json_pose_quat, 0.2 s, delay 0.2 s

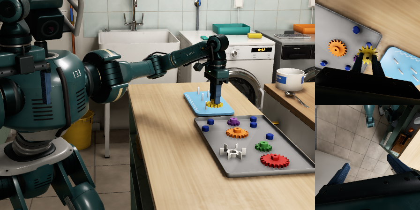R 350 -226 294, 0 0 -100, 0 100 0, 110. L 226 584 101, 0 0 -100, -91 42 0, 26. Base. Camera 1223 -627 603, -70 64 -32, 68 74 0
{"right": {"position": [0.350, -0.226, 0.294], "rotation": [0.000, 0.000, -1.000, 0.000], "gripper": 0.110}, "left": {"position": [0.226, 0.584, 0.101], "rotation": [0.001, 0.537, -0.844, 0.001], "gripper": 0.026}, "base": [0.000, 0.000, 0.000]}

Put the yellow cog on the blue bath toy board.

{"left": {"position": [0.150, 0.639, 0.097], "rotation": [0.002, 0.566, -0.824, 0.001], "gripper": 0.000}}
